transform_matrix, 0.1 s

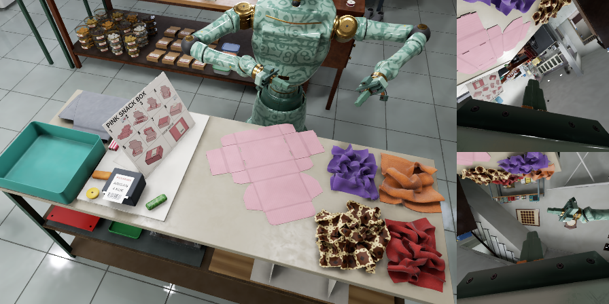R 512 33 1040, 41 91 0, -90 41 -16, 0. L 548 322 1043, 86 -46 -20, 43 48 76, 0. Base. Camera 1585 67 1927, -60 -16 -78, -25 97 0
right matrix: 0.143 -0.899 0.413 0.512 -0.069 0.407 0.911 0.033 -0.987 -0.159 -0.004 1.040; gripper: 0.000
left matrix: 0.256 0.431 0.865 0.548 0.747 0.480 -0.461 0.322 -0.614 0.764 -0.199 1.043; gripper: 0.000
base: 0.000 0.000 0.000

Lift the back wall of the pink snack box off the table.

right matrix: 0.421 -0.853 0.308 0.528 -0.139 0.274 0.951 0.019 -0.896 -0.444 -0.003 1.027
left matrix: 0.462 0.243 0.853 0.551 0.850 0.154 -0.504 0.314 -0.254 0.958 -0.136 1.048
